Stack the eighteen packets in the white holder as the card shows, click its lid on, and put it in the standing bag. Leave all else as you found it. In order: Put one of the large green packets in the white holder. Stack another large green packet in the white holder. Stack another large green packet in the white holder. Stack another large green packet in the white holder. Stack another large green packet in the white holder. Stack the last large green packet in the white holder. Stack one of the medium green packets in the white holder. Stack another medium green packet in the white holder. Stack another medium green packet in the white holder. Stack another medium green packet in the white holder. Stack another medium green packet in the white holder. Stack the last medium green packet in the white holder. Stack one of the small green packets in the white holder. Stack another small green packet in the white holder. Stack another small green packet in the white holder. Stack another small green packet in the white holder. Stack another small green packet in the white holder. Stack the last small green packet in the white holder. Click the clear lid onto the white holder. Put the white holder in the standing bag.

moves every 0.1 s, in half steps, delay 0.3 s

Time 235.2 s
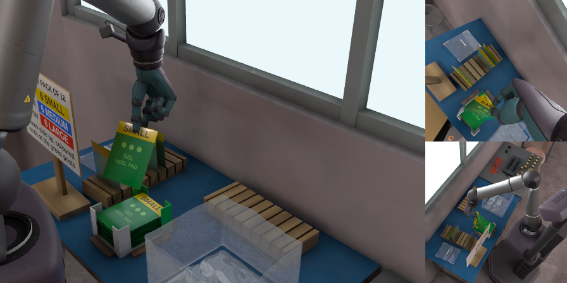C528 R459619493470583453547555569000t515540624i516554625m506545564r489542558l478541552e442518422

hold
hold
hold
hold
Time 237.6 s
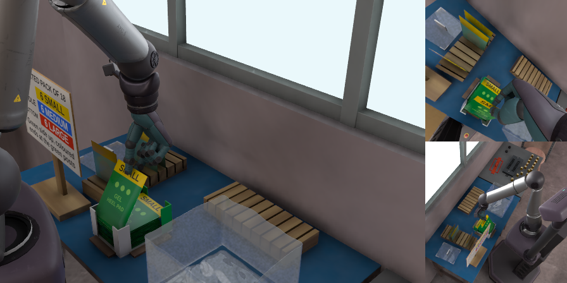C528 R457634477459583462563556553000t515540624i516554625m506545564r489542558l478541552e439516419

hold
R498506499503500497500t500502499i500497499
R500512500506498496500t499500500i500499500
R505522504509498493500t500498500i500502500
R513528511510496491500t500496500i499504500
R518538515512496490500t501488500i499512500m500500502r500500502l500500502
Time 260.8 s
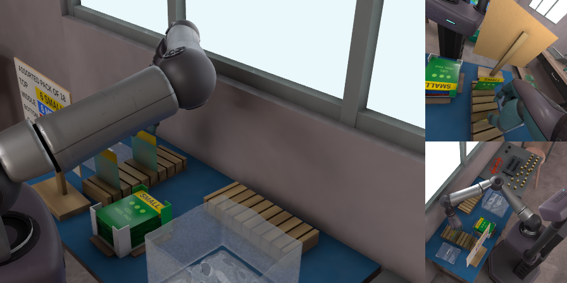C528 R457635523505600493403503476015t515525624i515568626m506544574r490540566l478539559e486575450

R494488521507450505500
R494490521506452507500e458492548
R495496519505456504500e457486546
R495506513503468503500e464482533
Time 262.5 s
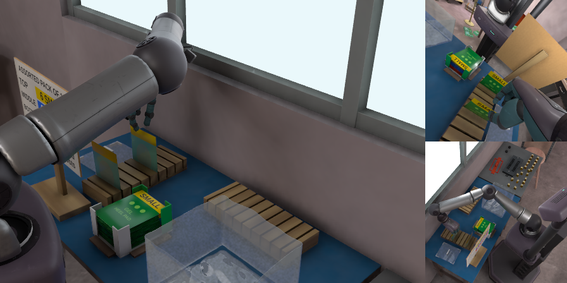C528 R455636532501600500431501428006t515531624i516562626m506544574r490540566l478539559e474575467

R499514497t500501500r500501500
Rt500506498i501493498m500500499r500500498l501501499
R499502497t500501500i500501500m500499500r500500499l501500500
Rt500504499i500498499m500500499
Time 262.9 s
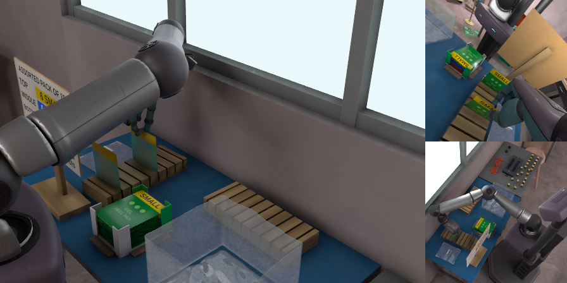C528 R455640532500600501431500428003t515533625i516559626m506544574r490540566l478539559e474577467

Rt500505499i500496499m500500497r500500497l500500498
Ri501495499m500500497l501500497
Rm500500497
Rt500504499i500496499m500500497r500500497l501501498
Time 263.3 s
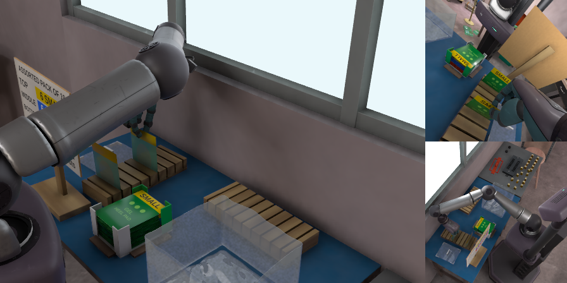C528 R455641532500600501431500428000t515537624i516556624m506544574r490540565l479539559e474578467

Rm500500497l500500498
Rm500500497r500500497l500500498
Ri501496499m500500497r500501497l500500498
Rt501505499m500500497l500501498
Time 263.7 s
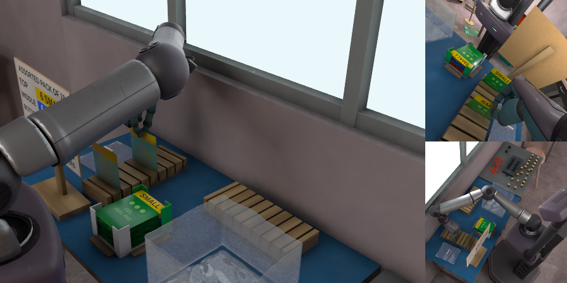C528 R455641532500600501431500428000t515538623i516554625m506544569r490540561l479540556e474578467

R499496497
R499484497i500495498m500501498r500501499l500501499
R499468497
R499440497
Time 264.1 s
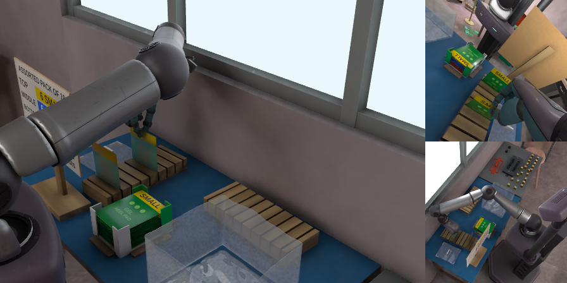C528 R455641532500600501431500428000t516539624i517554625m507544566r490541558l479540553e474578467

R503418493501502498500
R526410471499510497500
R550412448496518494500
R566430429494530493500e527436429
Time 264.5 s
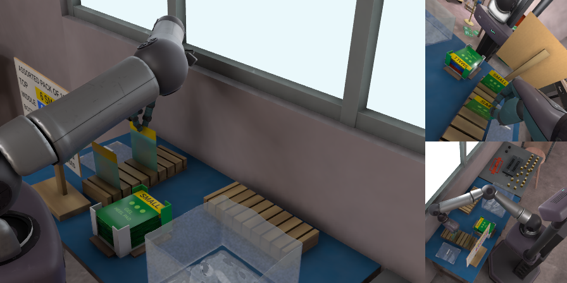C528 R455636532500600501431501428000t516538624i516553625m507545564r490541558l478541552e474576467

R565446424493538491500
R545466438491544490500
R523480457491548490500
R504490472489550489500
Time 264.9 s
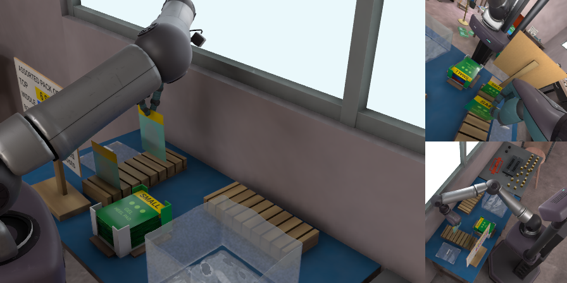C528 R462623525503600499424501435000t516539624i516553625m507545564r490542558l478541552e476567460

R495494479490552488500
R493496480490552488500
R493496480492552488500
R493496480492550488500
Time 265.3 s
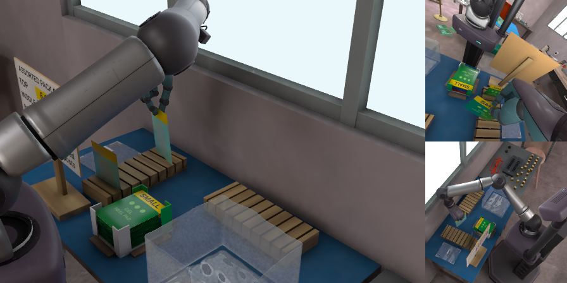C528 R466620518508599492410503457000t516539624i516553625m507545564r490542558l478541552e479560451

R495496481492550488500
R492496482492550488500
R494496483492552488500
R492496482492552488500
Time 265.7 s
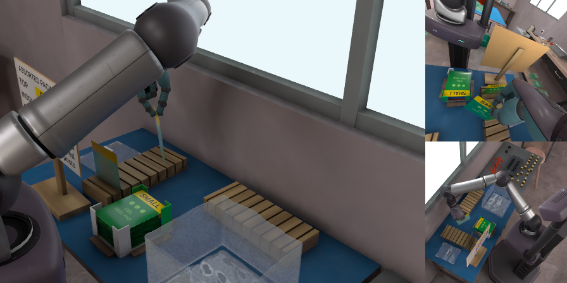C528 R465619515511598484402508484000t516539624i516553625m507545564r490542558l478541552e479555445

R495496481492552488500
R495496481492550488500e491468467
R495496481492550488500
R494496483492550488500
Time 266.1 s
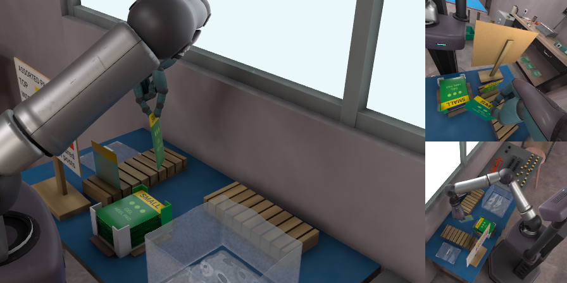C528 R465619512512596476402515511000t516539624i516553625m507545564r490542558l478541552e478550440

R495496481492550488500
R495496481492552488500
R495496481492552488500
R495498481492552488500
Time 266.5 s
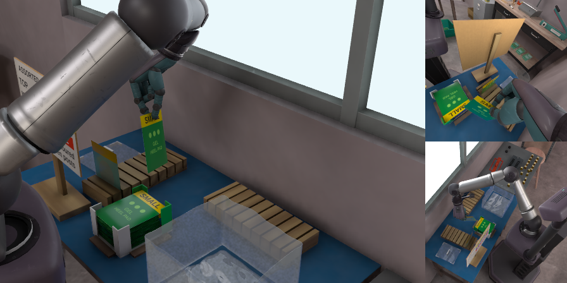C528 R464618509511594468410522536000t516539624i516553625m507545564r490542558l478541552e476544434

R495498481492550488500
R495498481492550488500
R495496481492550488500t500506498r499501499
R496496481492552488500
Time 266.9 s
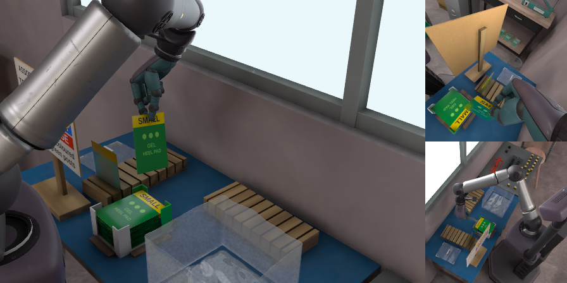C528 R463618506507592461425530559000t516539624i516553625m507545564r490542558l478541552e471538430

R496496481492552488500
R495498481490552488500
R495498479490550488500
R495498479490550488500
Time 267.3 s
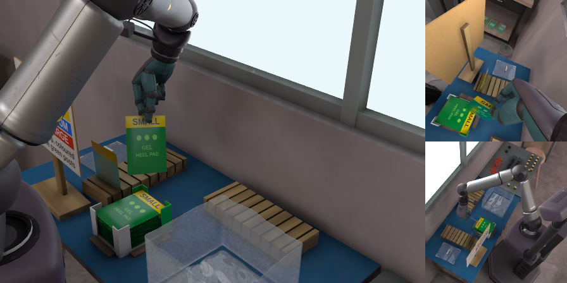C528 R462618504501590455446538575000t515539624i516553625m507545564r490542557l478541552e465531427

R497498480492550488500
R497498480492550488500
R496496481492550488500
R495496481492552488500
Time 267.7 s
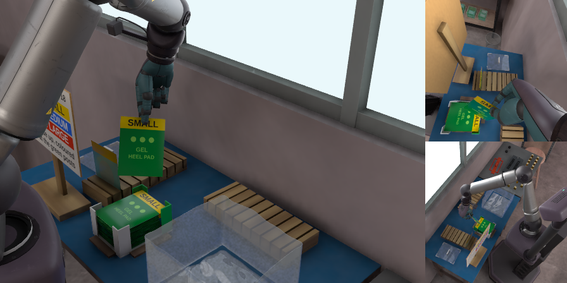C528 R461618501493587451471545584000t515539624i516554625m507545564r489542557l478541552e458526425

R495496481492552488500
R495498479492552488500
R497498480490550488500
R496498477490550488500
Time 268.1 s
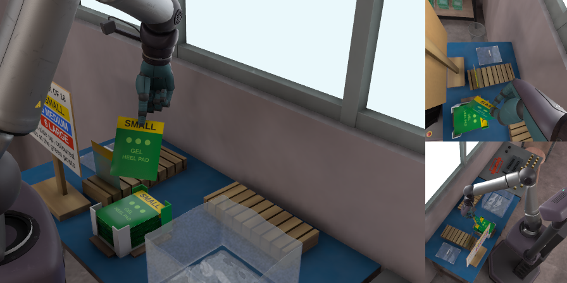C528 R460617498485585450498550586000t515539624i516554625m507545564r489542557l478541552e450521423

R495496479490550488500
R495496479491550486500
R497498480492550486500
R497514480492546488500
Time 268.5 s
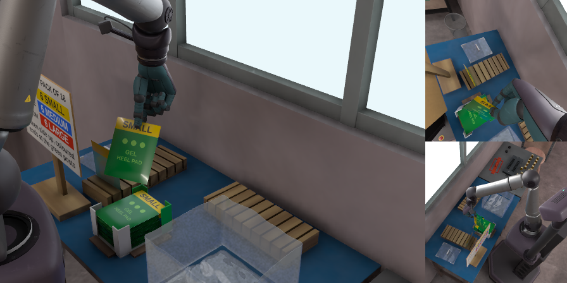C528 R459617495476584451525554580000t515539624i516554625m507545564r489542557l478541552e443518423

R496528481493542491500
R498540484494530493500
R497540490
R498528495
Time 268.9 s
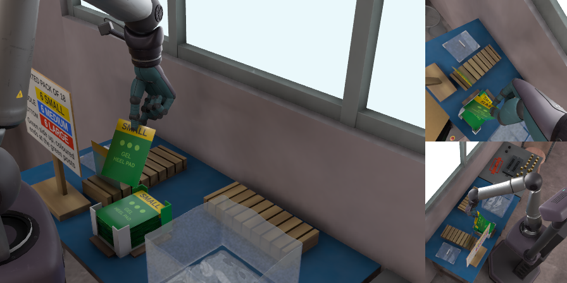C528 R459618493469584454549555568000t515539624i516554625m507545564r489542557l478541552e437516423

hold
hold
hold
hold
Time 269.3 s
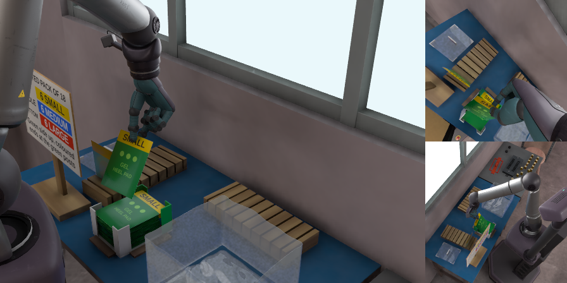C528 R458624491467583456557555561000t515539624i516554625m507545564r489542557l478541552e438517425

R507508488501500503500
R515518478502498507500
R524532464502498507500
R528540455
R518540458e519506490
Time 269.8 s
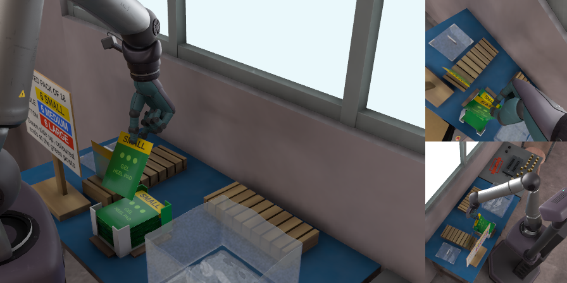C528 R459625491466583456556555561000t515539624i516554625m507545564r489542557l478541552e438517425

R505532465
R493520474
R486512480
R479504483
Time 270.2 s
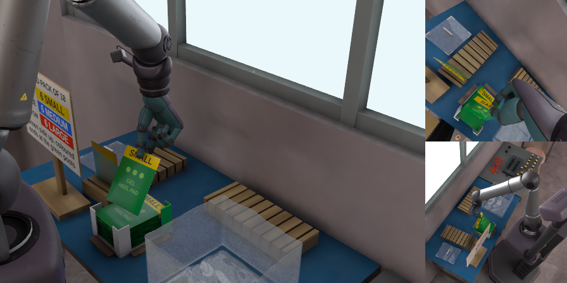C528 R462631485464582456554557562000t515539624i516554625m507545564r489542557l478541552e441518424

R473502486
R476500484500502500500
R479500481500506500500
R490498477500514500500
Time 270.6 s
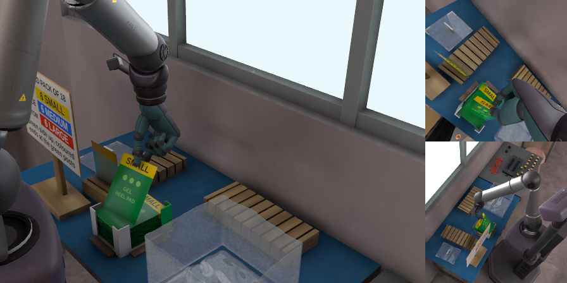C528 R460633482464582456554557562000t515539624i516554625m507545564r489542557l478541552e441517423

R496498471500520500500
R501498470500524500500
R502498473500522500500
R503498482500516500500
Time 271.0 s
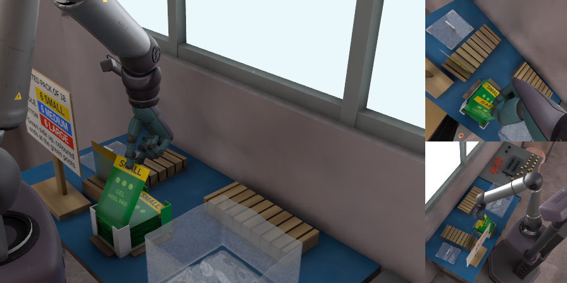C528 R457633480463582458557557560000t515539624i516554625m507545564r489542557l478541552e438516421

hold
hold
hold
R499504497503500499500t501504499i500496499
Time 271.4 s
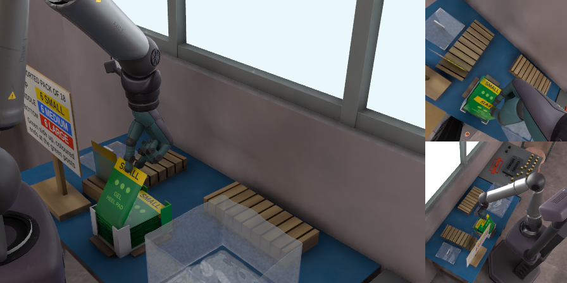C528 R457633476458582462563557553000t515539624i516554625m507545564r489542557l478541552e435515420

R498512499506500496500t500501500i500499500
R505522504509498493500t500499500i500501500
R511528511511496489500t500497500i500503500
R518538515513496488500t500495500i499505500
R521544519513496488500t500488500i499513500m500500502r500499504l500499503
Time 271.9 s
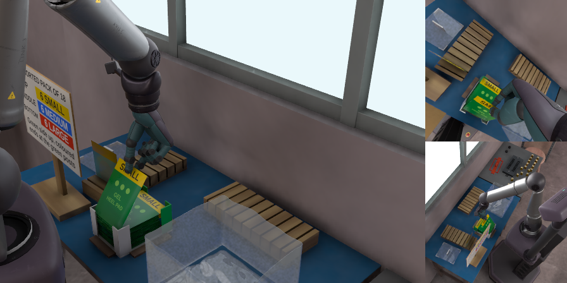C528 R458634476458583463564556553000t515538624i516554625m507545564r489542557l478541552e435515419

R521550517513496488500t500490500i499511500m500497505l500499504
R520552514514498486500m500499504l500499503
R515554510514498486500r500500502
R510554508511498487500m500500502r500500502l501500502
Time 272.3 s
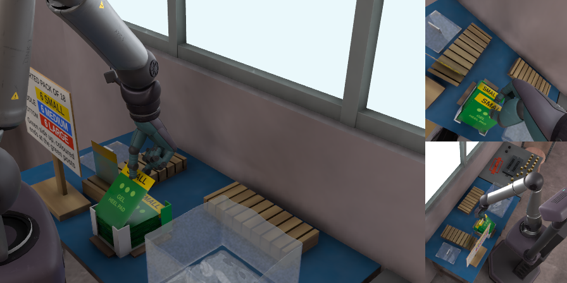C528 R460639479464587467566549557004t515533624i516560625m507545565r490542558l478541553e438516422

R505548504511498489500m500500502
R503540503510498491500m500500502r500500502
R505528504m500500502r500500502l500500502
R509518505504500495500m500500502r500500502
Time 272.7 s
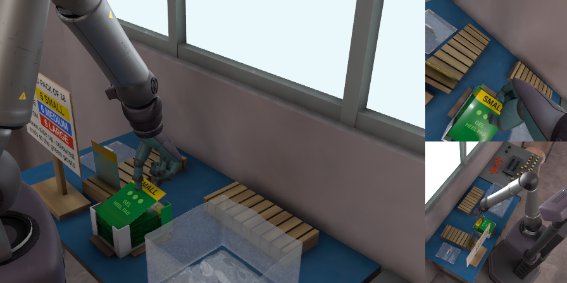C528 R463648481471592473568540561014t515526624i515568625m507543569r490541562l478540556e441518427

R512510509503500497500m500500502
R512502509504500495500m499500502r500499501
R509490505m499500502
R503474503503496499500r500499501
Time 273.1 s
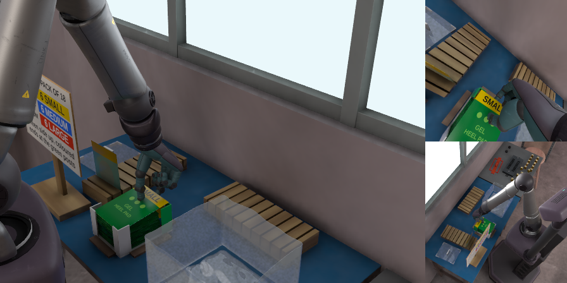C528 R464654482474594477569535563014t515526624i515568625m507543572r490541564l478540559e442520433

R497456503502488501500m500501501
R492444505504476501500
R486448509503464503500
R483460511505456504500
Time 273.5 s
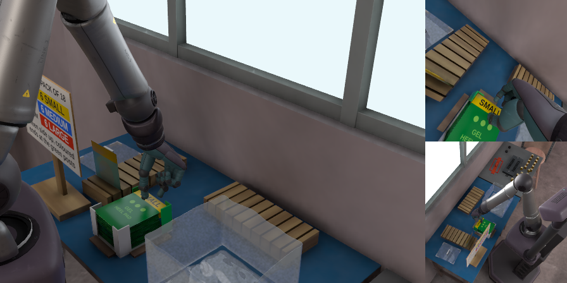C528 R466653484476595478569533564014t515526624i515568625m506543574r490540566l478540559e442520433

R480472512504452506500
R482478514505450504500
R480478514505450504500e549514457
R480478514507448505500e551518457
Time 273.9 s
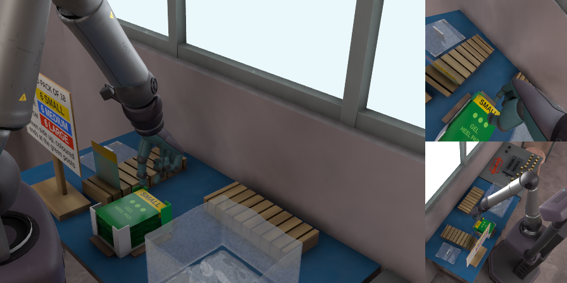C528 R465645485479595476558532575015t515526624i515568625m506544574r490540566l478540559e442518424

R480478514506448507500e553522458
R480478512506450507500e553524462
R480478514506450507500e553526467
R480478512507450505500e553528469
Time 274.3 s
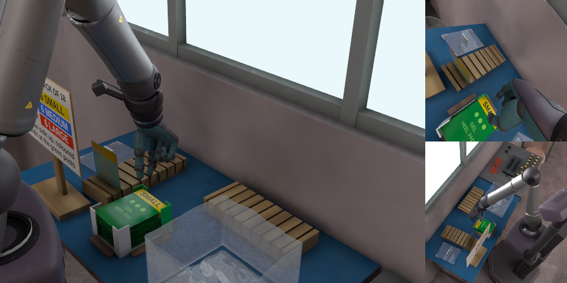C528 R462642488484595472534532588015t515526624i515568625m506544574r490540566l478540559e449520418

R480478514507450505500e553532473
R480478514505450504500
R480480512504448506500
R480480512504448506500
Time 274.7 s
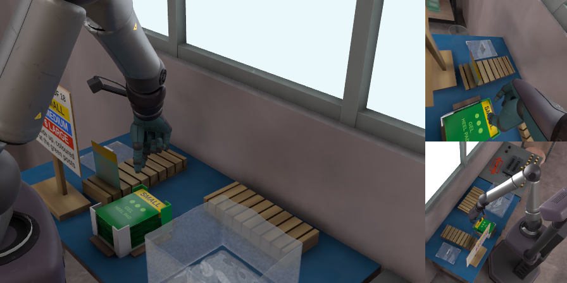C528 R459639490488595471508530595015t515526624i515568625m506544574r490540566l478540559e457524412

R479480511504448506500
R479478511507450505500
R479480511507450505500
R480480512505450504500
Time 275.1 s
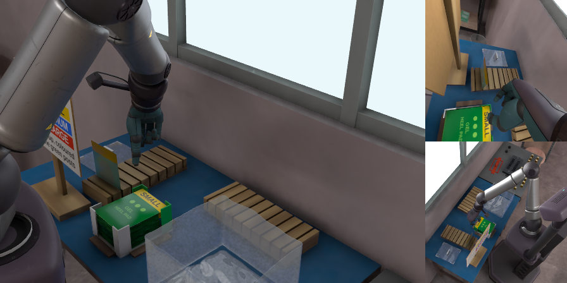C528 R456636492494596471480527594015t515526624i515568625m506544574r490540566l478540559e465529409

R480482512504450506500
R480484514504450506500
R480488514504448506500
R479490511504448506500
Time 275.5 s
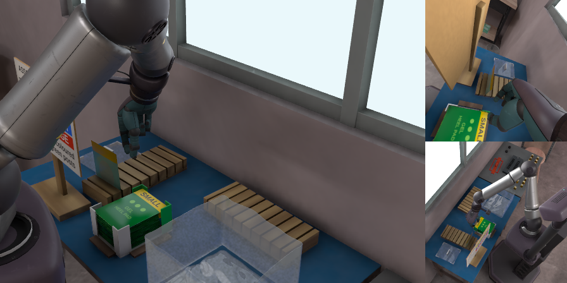C528 R453633495500596473454523586015t515526624i515568625m506544574r490540566l478540559e472535408

R480490512505450504500
R479492511505450504500
R480494512505450504500
R480496512504448506500
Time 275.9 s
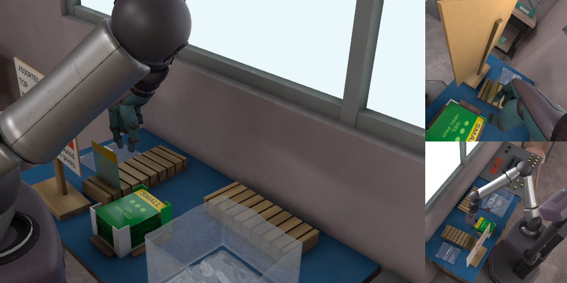C528 R450631497504597476431520570015t515526624i515568625m506544574r490540566l478540559e479542412

R480498512504448506500
R481500510506450507500e525546540
R479500509507450505500e521544540
R481500510505450504500
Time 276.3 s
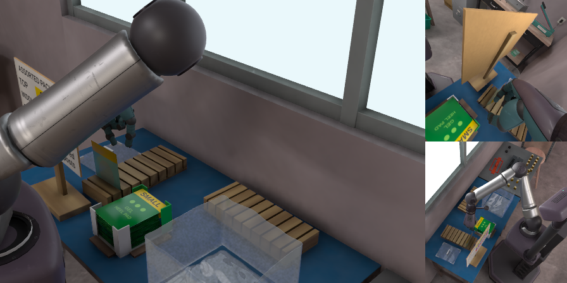C528 R447630499508598480414517549015t515526624i515568625m506544574r490540566l478540559e483548417

R480500512505450504500
R480502512505450504500
R480502512504450506500
R481502510504448506500
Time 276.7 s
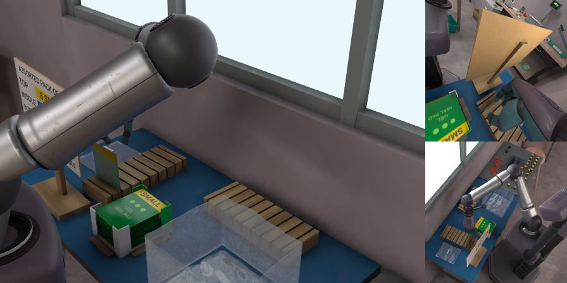C528 R445630502509598486404513524015t515526624i515568625m506544574r490540566l478540559e486554423

R481500510504448506500
R481502510505448504500
R481502510505450504500
R481502510505450504500
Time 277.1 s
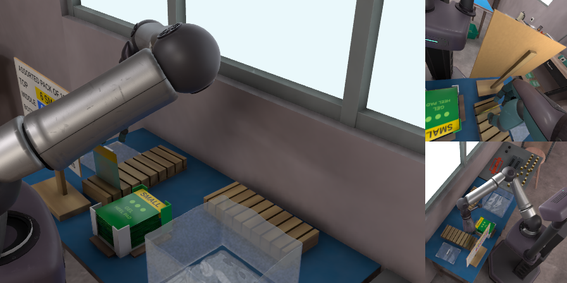C528 R442631504510599491401510497015t515526624i515568625m506544574r490540566l478540559e488559431

R481500510505450504500
R481502510505450504500e492528548
R483502511505450504500
R483502511504450506500
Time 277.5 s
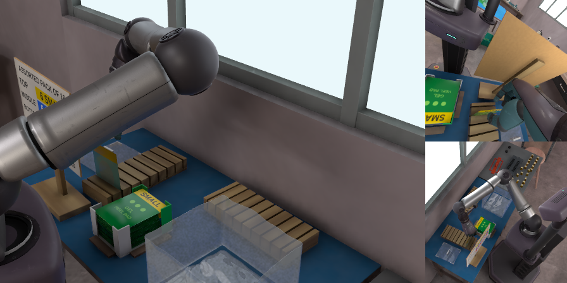C528 R439631506509599496405508469015t515526624i515568625m506544574r490540566l478540559e487563438

R483504511505452504500
R484506509505456504500
R487516506503468503500
R492524503501480503500
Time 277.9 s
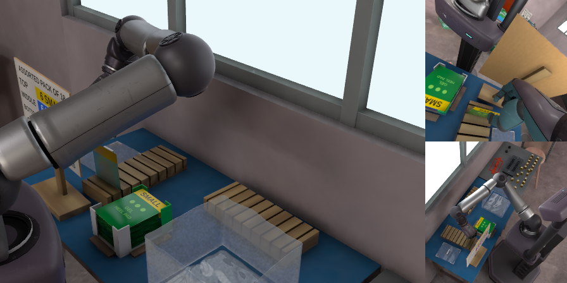C528 R436632509507600501417507445015t515526624i515568625m506544574r490540566l478540559e486567446

R496522499
hold
hold
R499500497
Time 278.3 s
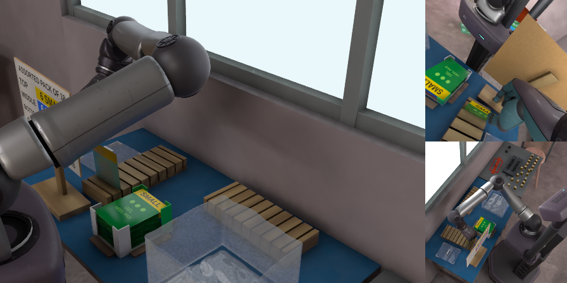C528 R434634510504600504429506429015t515526624i515568625m506544574r490540566l478540559e484570451

hold
hold
R502504501499500502500t500510500i501490500
R503510503497500503500t500502500i500498500
R505520504t500506499i500494499m500500497r500500497l501500498
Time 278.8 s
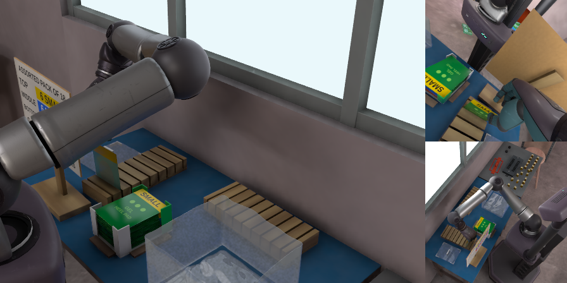C528 R434635510504600504431506428015t515526624i515568625m506544574r490540566l478540559e484571451

R504526501t500503500i500496500m500499500r501500500l501499501
R503526499t500502501i500498501m500500501r500500501
R503522499t500502501i500498501l500500501
R501514498t500499500i500499500
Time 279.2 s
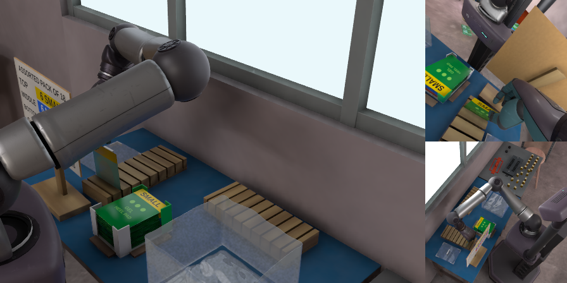C528 R434638511503600503431504428006t515531624i516562625m506544573r490540565l479540558e484572452

Rt500505498i501494498m500500499r500500499l500500499
Rt500501500i500499500m500499500r500501500l501500500
Rt500505499i500496499m500500499r500500499
Rt500506499i500495499m500500497r500500497l500500498
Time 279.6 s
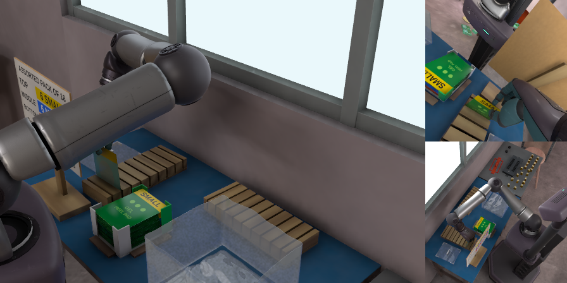C528 R435641511503600502431504428003t515533624i516559626m506544574r490540566l479539559e484574453

Ri501494498m500500497r500500497l500500497
Rm500500497r500500497
Rt500504499m500500497r500500497l501501498
Rm500500497l501501498
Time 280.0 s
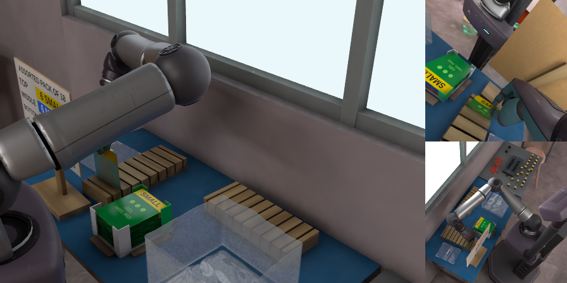C528 R435641511503600503431504428000t515538623i516554624m506544572r490540564l479539558e484574453

Rm500500497r500500497l500501498
Rm500500497l500500498
Ri500496499m500500497r500501498l500500498
R499496497l500501498
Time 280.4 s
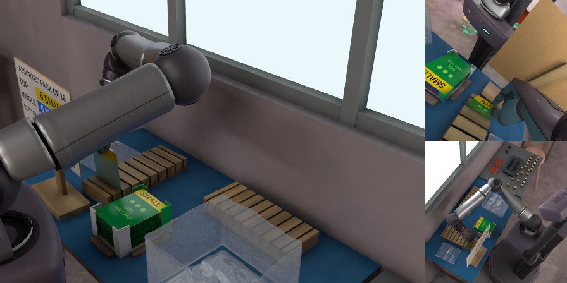C528 R435641511503600503431504428000t515539623i517554624m506544569r490540561l479540555e484574453

R499486497m500501498r500501499
R499470497
R500442496t501505499r500501499e498484493
R502418490500502500500e498470484
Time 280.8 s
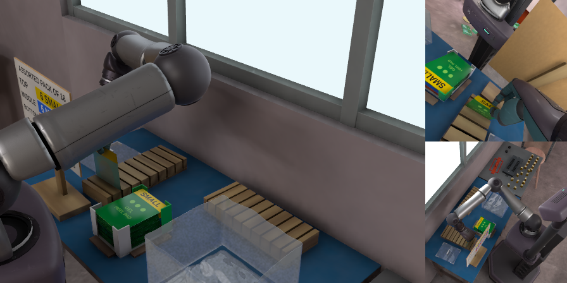C528 R435641511503600502431504428000t515539623i516554625m506544566r490541559l478541553e484574453

R522408470500508500500
R546412447497518497500i501495498
R565430431494530493500
R568446428493538491500
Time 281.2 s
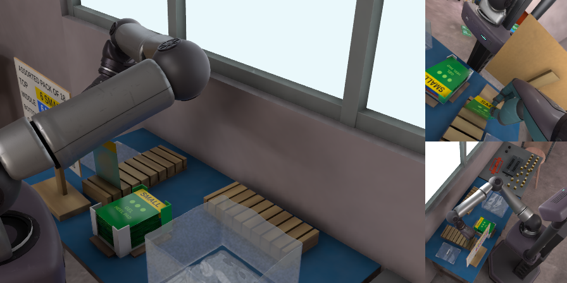C528 R435632511503600502430504429000t515539624i516554625m506545565r490542558l478541552e484571452

R553466445493544491500
R532480467491548490500
R515490484491550490500
R507494492490552488500
